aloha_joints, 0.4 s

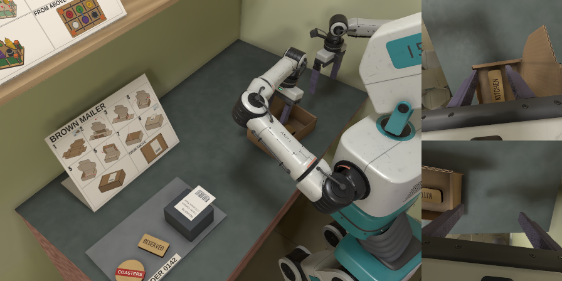R joints 117 42 -112 90 -70 88 -143, 499 -241 137, 0 1 -100, 12 -99 -1, 128. L joints 111 13 -100 87 -73 100 -13, 446 78 138, -2 25 -97, 99 11 1, 64. Torso joints 271. Base. Camera -247 830 1130, 56 -39 -74, -58 -82 0
[1.935, 0.221, -1.749, 1.511, -1.274, 1.753, -0.220, 0.50, 2.048, 0.734, -1.946, 1.564, -1.216, 1.530, -2.501, 1.00, 0.271, 0.000, 0.000, 0.000]

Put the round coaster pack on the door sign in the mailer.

[1.966, 0.587, -1.772, 1.798, -1.325, 1.774, -0.298, 0.50, 2.048, 0.734, -1.947, 1.564, -1.216, 1.530, -2.500, 1.00, 0.271, 0.000, 0.000, 0.000]
